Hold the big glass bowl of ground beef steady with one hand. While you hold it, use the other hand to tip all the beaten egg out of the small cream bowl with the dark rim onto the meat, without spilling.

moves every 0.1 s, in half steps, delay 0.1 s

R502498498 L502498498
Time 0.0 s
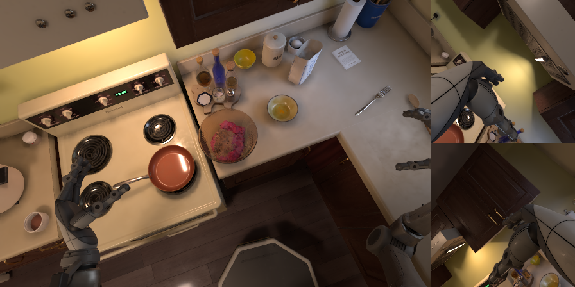C570 R594632296402493519520462590104t509490633i525612635m507613635r489613631e622726235 L425617276547508588588496453104t509510633i525388635m506387635r489387631e383675177

R500502502498502500500t501503501i500497501m500496500r500496500 L502500500t501496501i500504501m500504500r500504500
R498510510494502500500t501507501i500493501m500493500r500493500 L504506506498500500500t501493501i500507501m500507500r500507500
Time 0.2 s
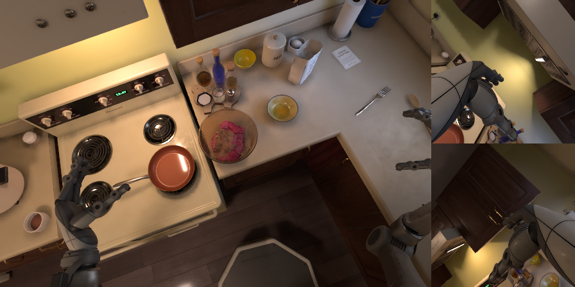C570 R595632296402493519520462590104t509490633i525612635m507613635r489613631e622726235 L425617276547508588588496453104t509510633i525388635m506388635r489387631e383675177

R492522526488506500500t502510500i500490500m500490500r500490500 L510514518494500500500t501491500i500509500m500510500r500510500
R488534544480510500500t502510500i500490499m500490500r500490500 L514522530492500500500t502490500i500510500m500510500r500510500
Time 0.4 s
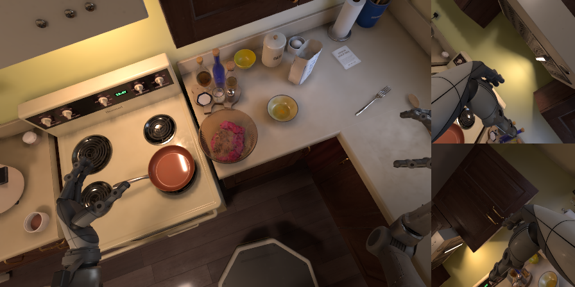C570 R594635299403494522522466592091t510498634i525604636m506605635r489606631e622726234 L426619278547509588588495453091t510503634i525396636m506395635r489394631e383674178

R484546558472514502500t501509500i500491499m500489500r500490500 L518530540490500498500t502490500i500510500m500511500r500511500
R482554566468516502500t501509500i500491500m500489500r500490500e490504500 L520538546488500498500t502490500i500510500m500511500r500510500
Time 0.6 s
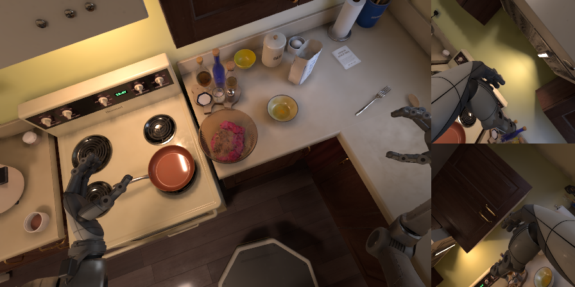C570 R592638303403496525525473593082t511502634i525599635m506600635r489601631e622726234 L427621281547511587588493453081t511498634i525400636m506400635r489399631e383674180

R480556568466518500500t502510500i500491500m500489500r500489500e490502506 L522540548486500500500t502490500i500510500m500511500r500511500
R480556566464518500500t502510500i500490500m500490500r500489500e492498512 L524540548484500500500t502490500i500510500m500510500r500510500
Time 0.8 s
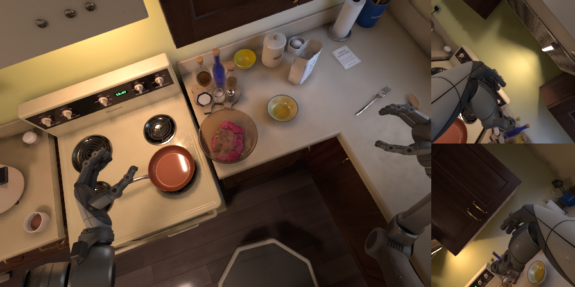C570 R590644311405498531531484594070t512508634i525593635m506593635r489594631e621727233 L429626287548515587588491453068t512491634i525407636m506407635r489406631e383674184

R482554562464518500500t502510500i500490500m500490500r500489500e492494516 L524540548484500498500t502490500i500510500m500510500r500511500
R482554560464518500500t502510500i500489500m500490500r500494500e490494520 L524542548484498498500t500497500i500504500m500505500r500505500
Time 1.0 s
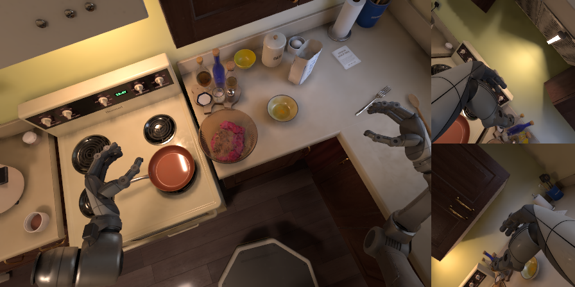C570 R588651318407502537537497593057t513514634i525587635m506586635r489587631e620727234 L431630292548520586588487454055t513485634i525414636m506414635r489413631e384673188

R480552558464518500500t501508500i500495500m500495500r500495500e488492526 L522544548484498498500t500498500i500504500m500504500r500504500
R480552556464518500500t500502500i500496500m500496500r500496500e486490532 L522542548484500498500t500502500i500502500m500501500
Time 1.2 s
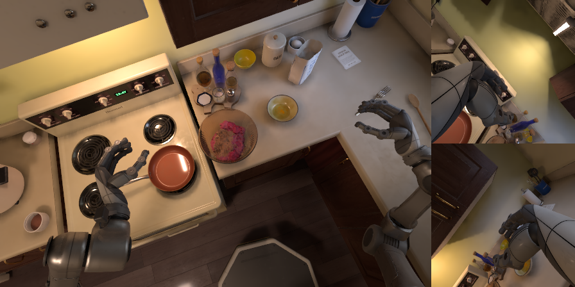C570 R586657325409507542542508590044t514520634i525580635m506580635r489582631e618726236 L434635298547524585588484455049t513482634i525417636m506417635r489417631e385673194

R482550554464518500500t500499500i501500500m500499500e486486534 L522542548484500498500t500492499i500507499m500503499
R482548550464518500500t500506499i500495499m500497499e484484538 L522544546482500500500t500499500i500501500m500501500
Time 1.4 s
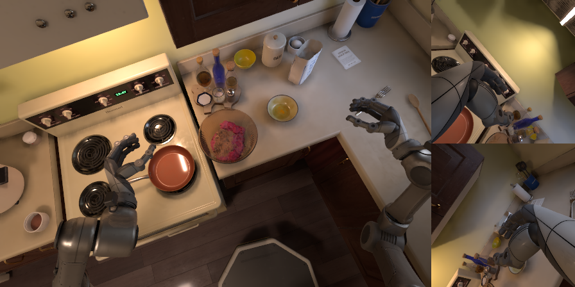C570 R584663332412513546548520586041t514522634i525579635m506578635r489579631e617726239 L436640303548529583588480456048t513482634i525419636m506419635r489419631e387673199

R482548546464518498500t500501500i500499500m500499500e482482540 L522546544482500500500t500498500i500501500m500501500
R482548544464518498500t500503500i499498500m500499500 L522546544482500498500i500498500m500499500
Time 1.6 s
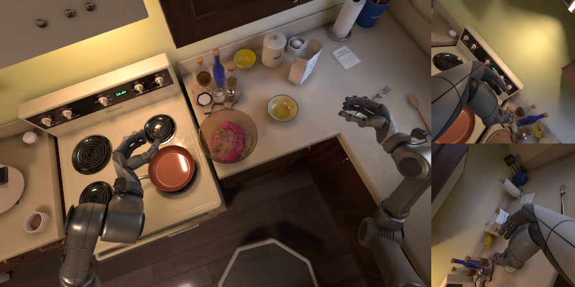C570 R581670339416521550554534577036t514525634i525577635m506577635r489579631e614723244 L439647310548536580588477458043t514480634i525421636m506420635r489419631e390674207

R482544542464518500500t500499500i500501500m500501500 L522544544482500498500
R484544538464518500500 L522546544480500498500
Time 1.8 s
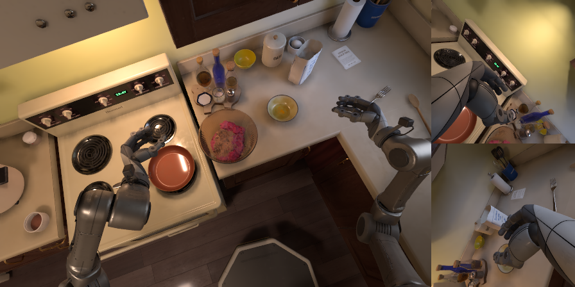C570 R579675344419528552559544568037t514524634i525577635m506577635r489579631e612721249 L441652315548540578587473460044t514480634i525420635m506419635r489419631e393674211

R484542536466518500500t500499500i500501500e510468540 L522548542480500498500i500499500e530508548
R484542534466516500500e534458540 L522548540480498498500e532508548
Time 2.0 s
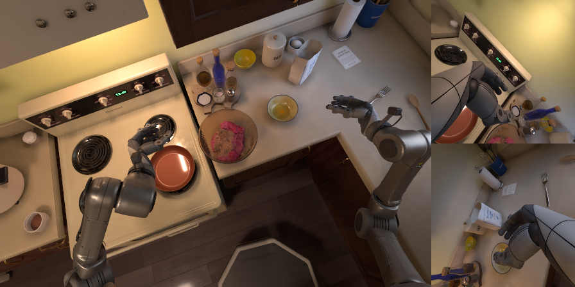C570 R578679347422532553562550561038t514524634i525577635m506578635r489579631e612720251 L442657318549544575587470461044t514480634i525420635m506419635r489419631e394675214

R484542530464516500500e538452542 L524550538478498498500e532506546
R486540528464516500500e532448544 L524550538478500498500e532502546
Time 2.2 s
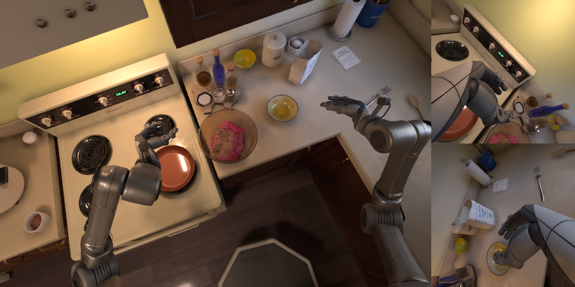C570 R576684351425539553565557550038t514524634i525578635m506578635r489579631e615716254 L445662323549550572587466464044t514479634i525419635m506419635r489419631e397676219

R486538526464518500500e528446546 L520552536476500498500e534502544
R486538524466518500500e522444546 L518552534476500498500
